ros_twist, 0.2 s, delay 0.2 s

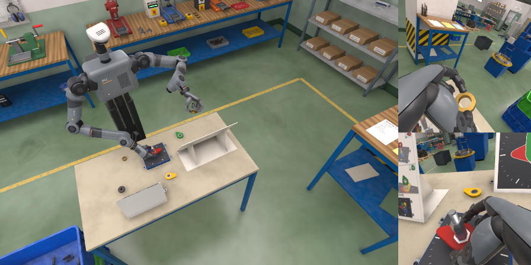R 457 -3 60, 2 72 -70, 98 -14 -12, 33, tips 17 13 123, 27 81 125, 6 45 64, -14 42 57. L 612 277 419, 62 -53 -58, -57 -81 13, 19, tips 19 -21 108, 26 -70 109, 6 -45 67, -13 -42 59. Base. Camera 1440 -241 1415, -53 35 -77, 59 81 -4

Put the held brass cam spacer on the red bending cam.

right_twist: {linear: {x: -0.010, y: -0.060, z: 0.121}, angular: {x: 0.00, y: 0.00, z: -0.03}}
right_gripper: {position: 0.044}
right_thumb: {thumb_x: -0.001, thumb_y: -0.021, thumb_z: 0.000}
right_index: {index_x: 0.005, index_y: 0.018, index_z: 0.001}
right_middle: {middle_x: 0.000, middle_y: 0.004, middle_z: 0.028}
right_ring: {ring_x: -0.001, ring_y: -0.009, ring_z: 0.029}
left_twist: {linear: {x: -0.033, y: -0.136, z: -0.153}, angular: {x: 0.23, y: 0.17, z: -0.27}}
left_gripper: {position: 0.004}
left_thumb: {thumb_x: 0.000, thumb_y: 0.000, thumb_z: 0.000}
left_index: {index_x: 0.000, index_y: 0.000, index_z: 0.000}
left_middle: {middle_x: 0.000, middle_y: 0.000, middle_z: 0.000}
left_ring: {ring_x: 0.000, ring_y: 0.000, ring_z: 0.000}
cmd_vel: {linear: {x: 0.000, y: 0.000}, angular: {z: 0.00}}
